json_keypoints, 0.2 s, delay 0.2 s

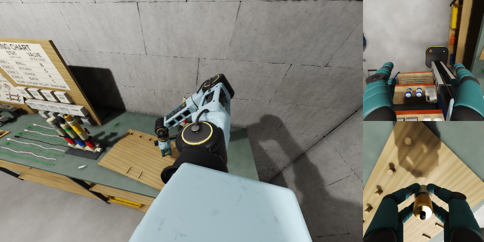R 277 -454 73, 0 0 -100, -56 83 0, 11, tips 19 -13 130, 19 14 130, -19 11 130, -19 -12 130. L 292 259 446, 0 0 -100, 0 -100 0, 112, tips 19 66 131, 19 -66 131, -19 -66 131, -19 66 131. Base. Head -74 43. Camera 74 -81 716, 20 -71 -68, -96 -27 0
{"right": {"points": [276.9, -454.3, 193.1, 285.3, -467.3, 73.1, 267.9, -441.4, 73.1], "thumb": [19.5, -13.4, 129.9], "index": [18.6, 14.0, 130.1], "middle": [-18.6, 10.9, 129.9], "ring": [-18.6, -11.7, 130.2]}, "left": {"points": [292.4, 259.0, 565.9, 292.2, 193.2, 445.9, 292.0, 324.9, 445.9], "thumb": [18.6, 66.1, 131.0], "index": [18.6, -66.1, 131.0], "middle": [-18.6, -66.1, 131.0], "ring": [-18.6, 66.1, 131.0]}, "base": [0.0, 0.0, 0.000], "head": [-1.300, 0.747]}

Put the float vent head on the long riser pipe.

{"right": {"points": [275.8, -469.9, 207.4, 281.1, -478.3, 87.4, 270.0, -461.7, 87.5], "thumb": [18.9, -5.8, 127.1], "index": [18.6, 0.0, 124.0], "middle": [-18.6, -1.1, 124.9], "ring": [-18.6, 1.3, 124.2]}, "left": {"points": [291.9, 259.0, 566.0, 291.7, 193.3, 445.9, 291.5, 325.0, 446.1]}, "base": [0.1, 0.0, 0.000], "head": [-1.297, 0.747]}
